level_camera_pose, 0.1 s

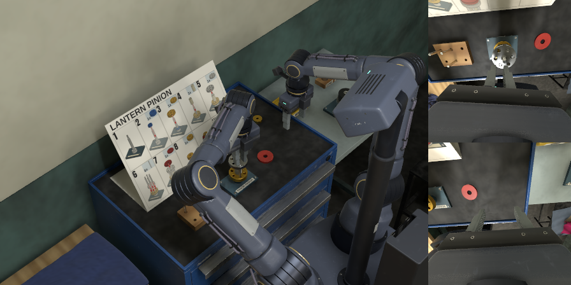R 210 1383 1428, 0 100 0, 72 0 69, 65. L 33 1372 1253, 0 100 0, 83 0 55, 15. Base. Camera 1504, -2 72 69, 100 3 0
R552846607500600500572500569065 L508843563500600500583500555015 B500500500

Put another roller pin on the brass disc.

R553846607 L501841559500600500581500558015
